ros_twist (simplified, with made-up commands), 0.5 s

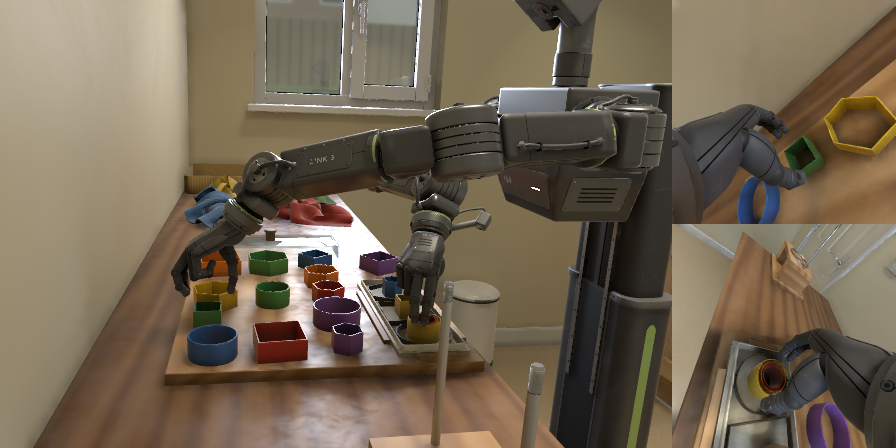R 379 222 69, 1 -1 -100, 50 87 0, 61, tips 13 2 105, 20 76 105, 5 76 105, -8 33 49, -18 33 45. L 710 140 81, 0 0 -100, -100 -1 0, 56, tips 12 -5 104, 20 -74 105, 6 -73 105, -8 -34 55, -18 -32 50. Base. Camera 653 1009 388, -16 -96 -22, -99 15 4

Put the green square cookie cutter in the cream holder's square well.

right_twist: {linear: {x: 0.059, y: -0.177, z: 0.028}, angular: {x: 0.00, y: 0.00, z: -0.21}}
right_gripper: {position: 0.065}
right_thumb: {thumb_x: 0.000, thumb_y: -0.004, thumb_z: 0.000}
right_index: {index_x: 0.000, index_y: 0.002, index_z: 0.000}
right_middle: {middle_x: 0.000, middle_y: 0.002, middle_z: 0.000}
right_ring: {ring_x: 0.000, ring_y: -0.001, ring_z: 0.006}
right_little: {little_x: 0.000, little_y: 0.000, little_z: 0.002}
left_twist: {linear: {x: 0.000, y: 0.000, z: 0.000}, angular: {x: 0.00, y: 0.00, z: 0.00}}
left_gripper: {position: 0.056}
left_thumb: {thumb_x: 0.000, thumb_y: 0.000, thumb_z: 0.000}
left_index: {index_x: 0.000, index_y: 0.000, index_z: 0.000}
left_middle: {middle_x: 0.000, middle_y: 0.000, middle_z: 0.000}
left_ring: {ring_x: 0.000, ring_y: 0.000, ring_z: 0.000}
left_little: {little_x: 0.000, little_y: 0.000, little_z: 0.000}
cmd_vel: {linear: {x: 0.000, y: 0.000}, angular: {z: 0.000}}
